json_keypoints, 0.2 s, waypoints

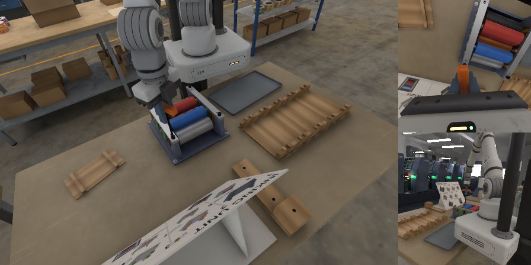R 473 -247 194, -1 0 -100, -54 84 1, 17. Base. Camera 893 -272 552, -66 17 -73, 35 93 -9
{"arm": {"points": [474.4, -247.5, 314.0, 483.4, -262.6, 193.8, 463.2, -231.5, 194.1]}, "base": [0.0, 0.0, 0.000]}

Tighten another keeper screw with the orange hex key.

{"arm": {"points": [473.4, -247.5, 324.4, 478.3, -255.2, 204.3, 466.6, -239.0, 204.5]}, "base": [-0.1, 0.0, 0.000]}
